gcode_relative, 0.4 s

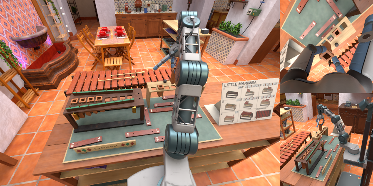R 602 -146 348, 1 0 -100, 100 0 1, 33, tips 0 -12 158, 126 0 136, 0 40 158, -126 0 136. Base. Head -8 43. Camera 23 151 723, 73 -10 -68, -14 -99 0

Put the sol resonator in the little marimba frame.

G91 G1 X-23.5 Y83.5 Z1.9 A0.0 B0.0 C0.0 S18.2
